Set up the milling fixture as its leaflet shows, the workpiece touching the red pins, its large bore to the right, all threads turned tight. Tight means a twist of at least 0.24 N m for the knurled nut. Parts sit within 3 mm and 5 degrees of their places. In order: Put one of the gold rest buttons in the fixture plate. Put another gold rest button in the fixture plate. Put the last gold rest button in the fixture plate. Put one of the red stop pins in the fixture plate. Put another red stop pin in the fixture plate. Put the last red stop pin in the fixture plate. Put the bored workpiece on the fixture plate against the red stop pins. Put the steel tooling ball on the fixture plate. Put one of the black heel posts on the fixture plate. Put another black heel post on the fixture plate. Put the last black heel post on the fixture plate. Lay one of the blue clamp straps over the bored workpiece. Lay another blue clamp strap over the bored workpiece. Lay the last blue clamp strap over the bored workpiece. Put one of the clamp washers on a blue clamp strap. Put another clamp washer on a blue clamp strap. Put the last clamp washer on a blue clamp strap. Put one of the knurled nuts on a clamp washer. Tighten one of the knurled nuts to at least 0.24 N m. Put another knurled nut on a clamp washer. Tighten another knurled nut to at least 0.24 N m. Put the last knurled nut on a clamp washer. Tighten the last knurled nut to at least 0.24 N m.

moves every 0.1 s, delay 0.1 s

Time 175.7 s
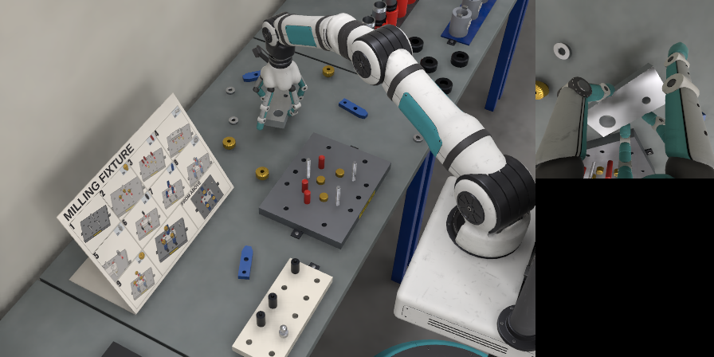C549 R501856624500600500598500479058t500463646i594470644m520530646r479530646l406469643e552749547

R511472476500463500500
R512476473500463500500m494480492l499500499
R513480471500463500500
R514485469499463500500
R514488468499464500500r506479492l501500500
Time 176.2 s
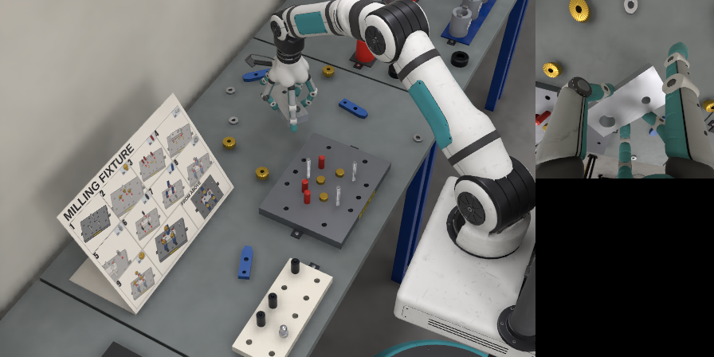C549 R506843611499600501588500547058t500462646i594470644m521530646r479530646l406470643e556727538

R514490467500464500500l503501501
R515492467500463500500
R515494467499463499500m494479492l504501502
R515495467499463499500
R515496466500463500500
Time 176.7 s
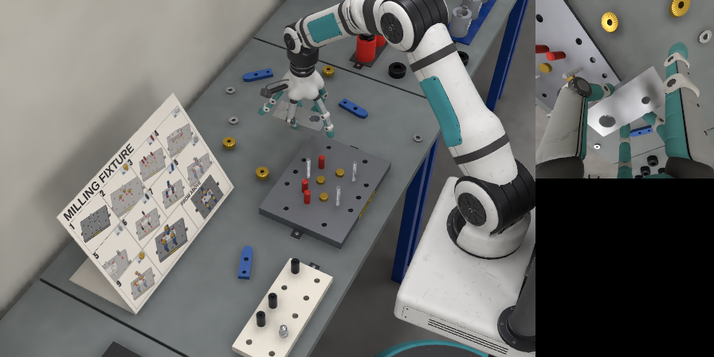C549 R514839594500600500538500593058t500462646i594470644m521530646r479530646l409471644e560713528

R515497466500464500500
R515498466499464500500
R515498467499463500500m495480493
R515500467500463500500
R515503468500464500500
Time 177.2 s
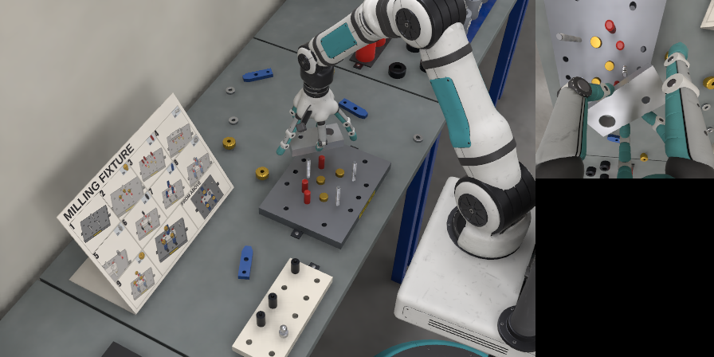C549 R521839576500600500470500595058t500462646i594470644m521530646r479530646l411471645e565703519

R513510471499464500500
R511516475499465499500r505479493
R507518484500472499500
R504515493500480500500
R502510498499490500500m496479493
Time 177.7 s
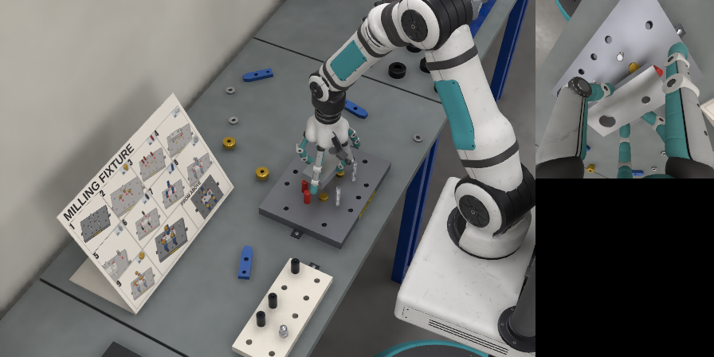C549 R527846562501600500419501558058t500462646i594470644m521530646r479530646l411471645e565701515

R502506499499497500500
hold
hold
hold
Rr504479492
